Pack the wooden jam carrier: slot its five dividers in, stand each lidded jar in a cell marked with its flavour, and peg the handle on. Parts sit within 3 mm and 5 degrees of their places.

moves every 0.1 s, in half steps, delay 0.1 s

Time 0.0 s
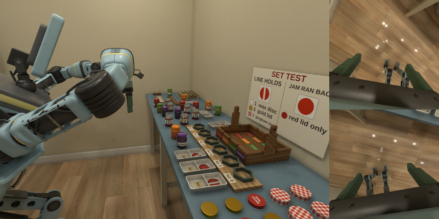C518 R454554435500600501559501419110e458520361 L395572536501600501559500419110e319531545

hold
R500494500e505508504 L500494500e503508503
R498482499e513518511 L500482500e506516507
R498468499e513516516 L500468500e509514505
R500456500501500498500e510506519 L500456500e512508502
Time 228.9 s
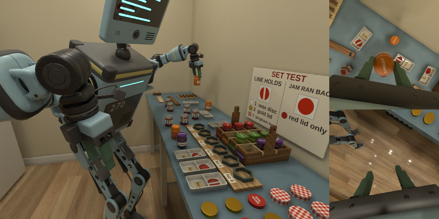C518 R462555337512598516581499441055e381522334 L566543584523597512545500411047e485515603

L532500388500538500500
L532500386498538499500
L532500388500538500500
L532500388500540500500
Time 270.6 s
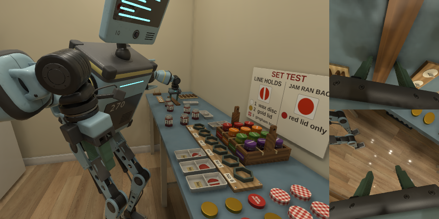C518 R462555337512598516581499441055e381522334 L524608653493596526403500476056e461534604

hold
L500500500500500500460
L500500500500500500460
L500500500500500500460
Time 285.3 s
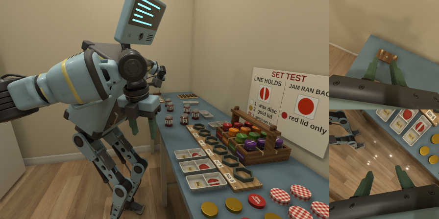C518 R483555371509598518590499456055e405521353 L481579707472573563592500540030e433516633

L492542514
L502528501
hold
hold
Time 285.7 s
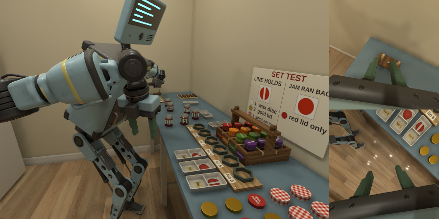C518 R483555371509598518590499456055e405521353 L479586710470570564591500542030e435520634

hold
L500500500
L499502502
L495514509
L492526516
L490536522500498500500
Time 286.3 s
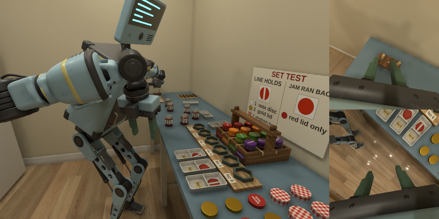C518 R483555371509598518590499456055e405521353 L479587711470570564591500542030e436520634

L487540523
L488534521
L492524516
L495512509
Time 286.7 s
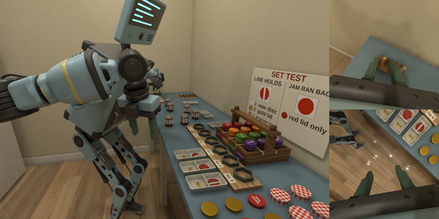C518 R483555371509598518590499456055e405521353 L476595716469570564590500543030e439524635

hold
hold
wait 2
L501502498
hold
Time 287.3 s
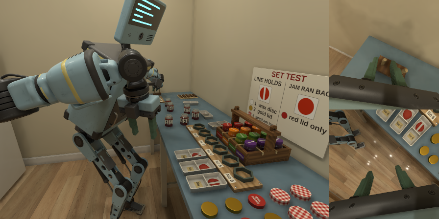C518 R483555371509598518590499456055e405521353 L475597717470570564590500543030e439525635

hold
hold
L500500500498500499470
hold
L500500500500500500500
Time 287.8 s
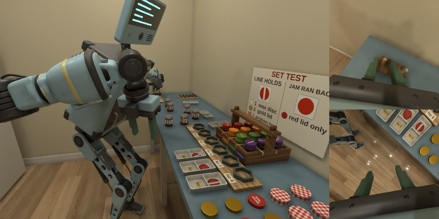C518 R483555371509598518590499456055e405521353 L475597717470571564590500543024e439525635

hold
hold
hold
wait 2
L500474500
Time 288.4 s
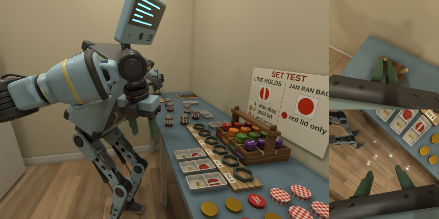C518 R483555371509598518590499456055e405521353 L475597717470571564590500543009e439525635

L501444498e481480493
L510424485498500499500e478472492
L524424464493502497500
L544446440487502495500
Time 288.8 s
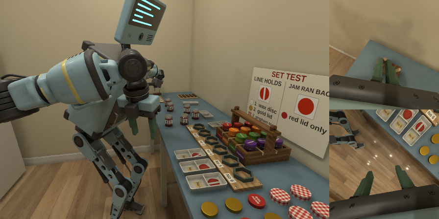C518 R483555371509598518590499456055e405522353 L476587715470571563590500543009e436521634

L559474418484502492500
L568488406482504491500
L567492403481504493500
L568494404479502492500e511506504
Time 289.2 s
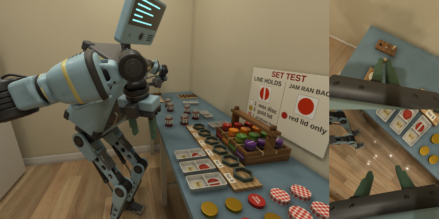C518 R483555371509598518590499456055e405521353 L488579699476579556592500540009e434516633

L569496402479502492500e517512506
L569496402479504492500e519514507
L571494403480504490500
L568492404480502490500
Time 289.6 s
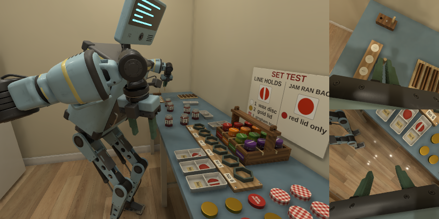C518 R483555371509598518590499456055e405522353 L504577675483589543593500537009e437518634

L569494402479502492500
L568492400479504492500
L568492400479504492500e548518510
L565492401479504492500e550520508
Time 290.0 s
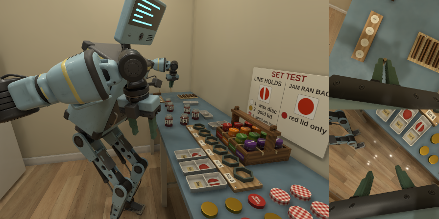C518 R483555371509598518590499456055e405522353 L518575654489595530594500535009e445520636

L563492402479504492500e551514506
L561492401479504494500e558514505
L562490399481504495500
L562490397481502493500
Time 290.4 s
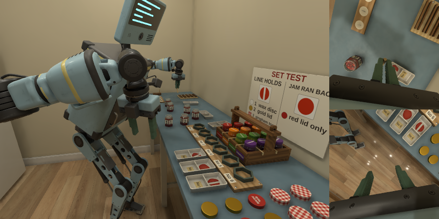C518 R483555371509598518590499456055e405521353 L530573635494598517595500533009e457523638

L560490397479502492500
L558490398479504492500
L556490397479504492500
L555490395479504494500
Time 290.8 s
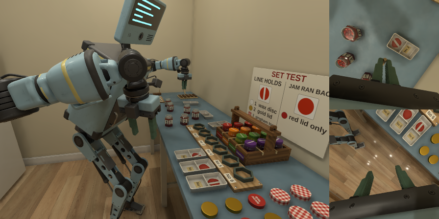C518 R483555371509598518590499456055e405521353 L544570609500600501595500530009e471524637

L555490395479504494500
L555490395479504492500
L552490396479504492500
L550488395481504495500
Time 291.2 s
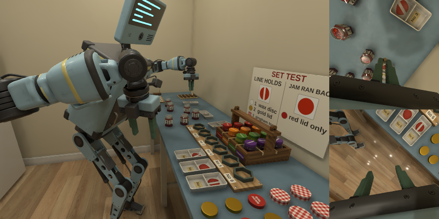C518 R483555371509598518590499456055e405521353 L556568586504599485596500527009e486525634

L549488392481502495500
L550488391479502494500
L547488392479504494500
L546488391479504494500e564500462
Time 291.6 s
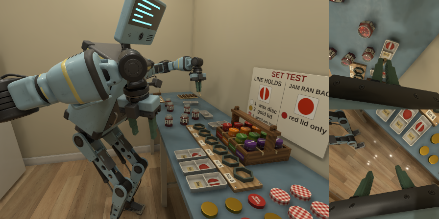C518 R483555371509598518590499456055e405521353 L566565562507595470597501525009e501526627

L546488391479504494500
L546486391481504493500
L545488393481502495500
L546486391479502494500
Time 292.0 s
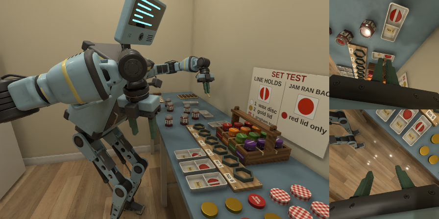C518 R483555371509598518590499456055e405522353 L576562538509590457598500522009e514527617

L545486393479504494500
L543486392481504495500e551502440
L544486390481502495500
L544486390479502494500
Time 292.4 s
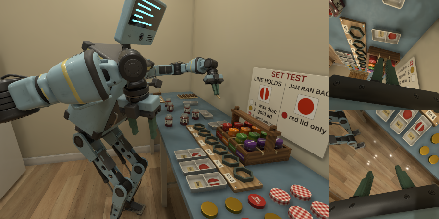C518 R483555371509598518590499456055e405522353 L584560518510583445598500519009e526528604

L545488393479504494500
L540500406482502495500
L531514424486502497500
L520530454490502498500
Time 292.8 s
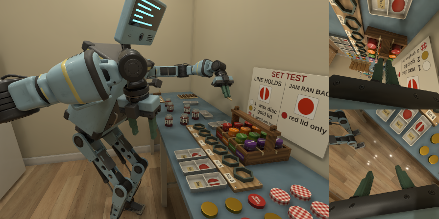C518 R483555371509598518590499456055e405522353 L594558493511573432599500517009e536531589

L509540482
L503528499
hold
hold
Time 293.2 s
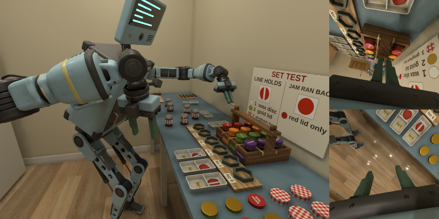C518 R483555371509598518590499456055e405522353 L595564488511570430599500516009e537535584

hold
L501508487e503494493
L502516477501500498500
L503514475
L503510482
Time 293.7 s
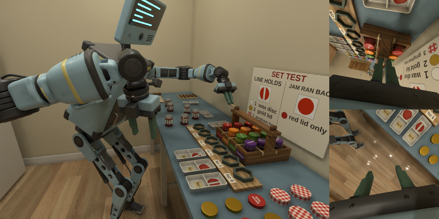C518 R483555371509598518590499456055e405522353 L596566486511571430599500516009e538535582

L504504484
L502502484
hold
L501500496
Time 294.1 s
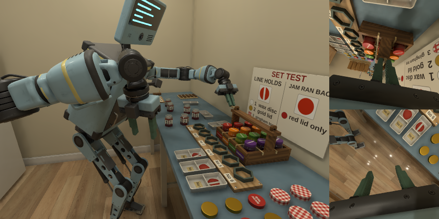C518 R483555371509598518590499456055e405522353 L596567482512571430599499516009e539535579

hold
hold
L501500487
L504500474
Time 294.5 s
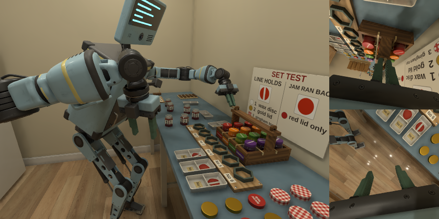C518 R483555371509598518590499456055e405522353 L596567482512571430599499516009e539535579

L506498468
L504498472
L504500484
L502500494
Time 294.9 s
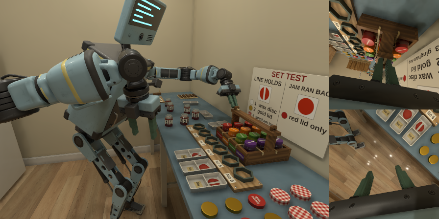C518 R483555371509598518590499456055e405522353 L597567475512571430599500516009e540535573

L500500500498500499500
hold
hold
L500500500500500500512
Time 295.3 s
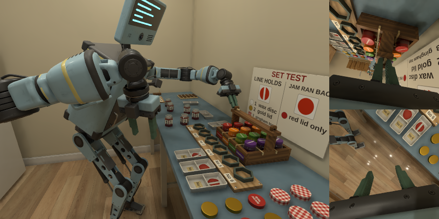C518 R483555371509598518590499456055e405522353 L597567475512570430599499516009e541536573

hold
hold
hold
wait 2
L500474500
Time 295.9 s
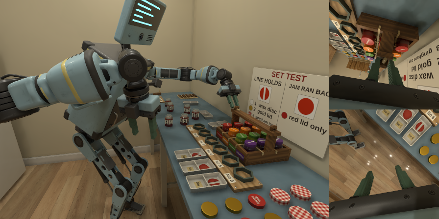C518 R483555371509598518590499456055e405522353 L597567475512570430599499516021e541536573

L499448502502500501510
L492434516504500501500
L482440536507498503500
L471462566512498502500e482466558
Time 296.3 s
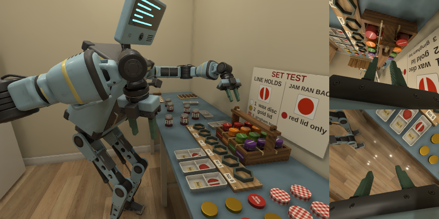C518 R483555371509598518590499456055e405522353 L596557477512572431599500516031e541531573

L462492590516498502500
L455510603518498503500
L452516604519496505500
L453514602519496505500
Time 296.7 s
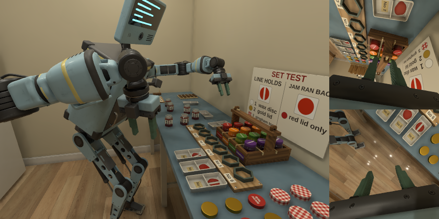C518 R483555371509598518590499456055e405521353 L589555494512578439598499518031e536526588

L455514603519498505500
L454514604521498506500
L452514604521496506500
L452514604519496505500e449490560
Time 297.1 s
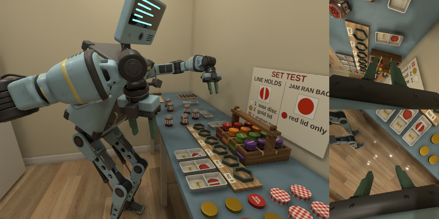C518 R483555371509598518590499456055e405521353 L578558519511588453598499521031e527525604

L452514604519498505500
L452514604519498505500
L454512604521496506500
L454512604521496506500
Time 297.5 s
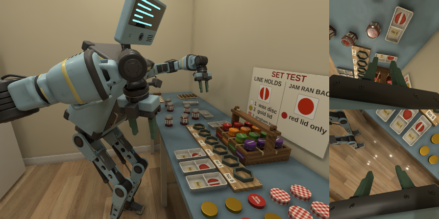C518 R483555371509598518590499456055e405522353 L568561542509594467597499524031e515525617

L453512602519498507500
L452514604519498507500
L452512604519496505500
L453512602519496505500
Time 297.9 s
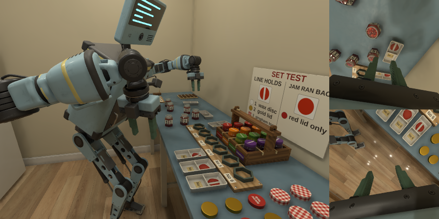C518 R483555371509598518590499456055e405522353 L559563562506598479597500526031e501525627

L454512604521496508500
L454512604521498508500
L452510604519498507500
L451510601519496507500e435508520
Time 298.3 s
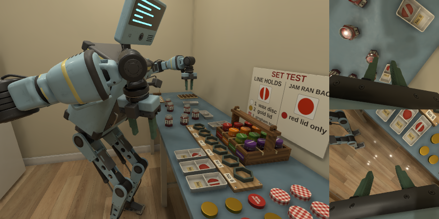C518 R483555371509598518590499456055e405522353 L548566587502600495596500528031e486526633

L452510604521496506500
L455512603519496505500
L453512602519496507500
L453510602519496507500e436484506
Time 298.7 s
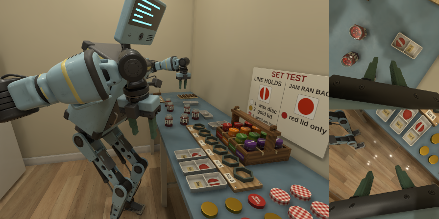C518 R483555371509598518590499456055e405522353 L538569610498600509595499531031e471527637

L452508604521496508500e437464502
L452508604521496508500
L452508604519498507500
L453508602519498507500
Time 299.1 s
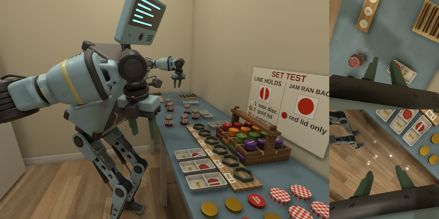C518 R483555371509598518590499456055e405522353 L528571633492597523594500534031e458521637

L453510602519496507500
L453510602519496507500
L453508602519496507500e470492495
L453508602519496507500e470494495
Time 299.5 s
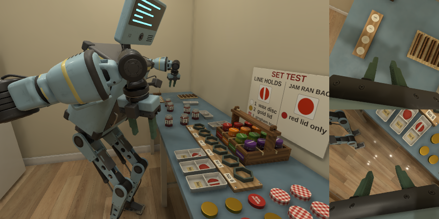C518 R483555371509598518590499456055e405522353 L518573655486592536593500536031e449517636

L453508602519496507500e476492495
L452508604521498508500e482490495
L453508602519498507500e491490496
L454508600519496507500e493494497
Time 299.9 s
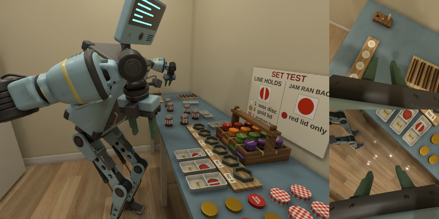C518 R483555371509598518590499456055e405521353 L507575678480585548592500539031e444516635

L452506599519496507500e498500499
L453508602519498507500
L454510600518498509500
L460518590516496508500
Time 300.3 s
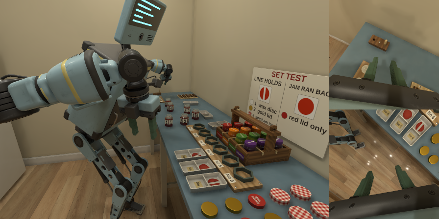C518 R483555371509598518590499456055e405522353 L497577700474577558591500541031e443515635

L469530572513498505500
L482542542508500501500
L494544515504500500500
L501528503
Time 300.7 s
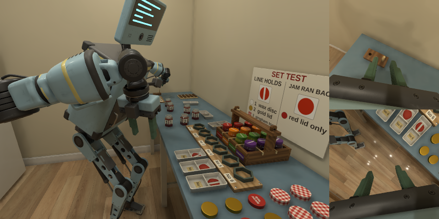C518 R483555371509598518590499456055e405522353 L491584713470571564591500542031e447518636

L503510499500500500500
hold
hold
L498514506
L494528515
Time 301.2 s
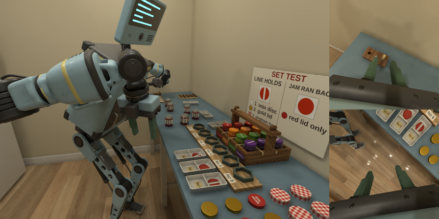C518 R483555371509598518590499456055e405522353 L491586713470571564591500543031e448519636

L492538521
L490540522
L490534520
L492524516
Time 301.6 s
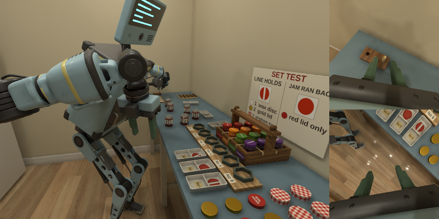C518 R483555371509598518590499456055e405522353 L489593717470571564590500543031e451522637

L495512509
L499504502
hold
hold
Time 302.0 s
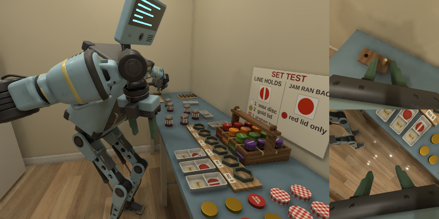C518 R483555371509598518590499456055e405522353 L488597719470571564591500543031e453524637

L500500500500500500470
hold
hold
hold
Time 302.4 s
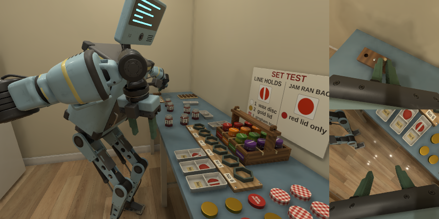C518 R483555371509598518590499456055e405522353 L488597719470571564591500543009e453524637

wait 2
L500482500
L500460500
L500438500e476482495
L500424500e476478495
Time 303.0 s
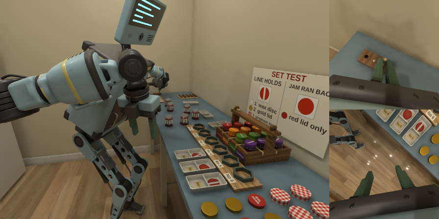C518 R483555371509598518590499456055e405522353 L489594719470571564591500542009e452522637

L500418500e479472494
L500422500e483472494
L500440500e491482496
L502460501
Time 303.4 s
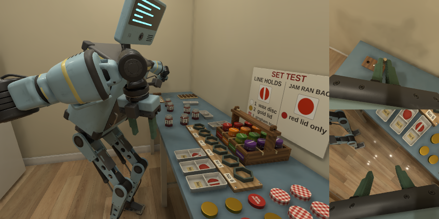C518 R483555371509598518590499456055e405522353 L488576719470571564590500543009e447517636

L499480502
hold
hold
hold
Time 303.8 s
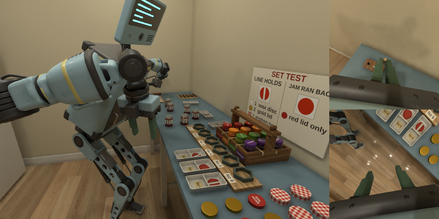C518 R483555371509598518590499456055e405522353 L488571719470571564590500543009e446515636

B501498499
B504494496
B508488493
B512482489
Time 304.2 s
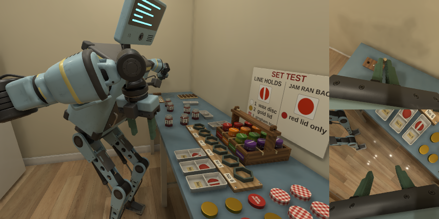C518 R483555369509598517590499456055e404522352 L490571717471571564591500542009e447515634

B516476485
B519471482
B521468481
B522466479
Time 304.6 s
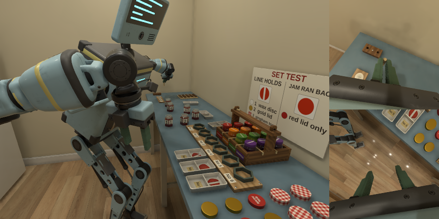C518 R480555353510598517588499452055e401522342 L503571701474571565593500538009e455515622

B523465478
B523464478
L500500500 B522465479
B520469481
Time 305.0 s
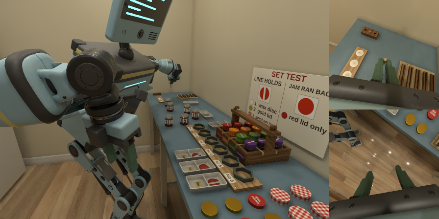C518 R474555332511598516584499446055e394522325 L520571677478571567595500532009e467515602

B518472483
B515476486
B512482489
B508488492
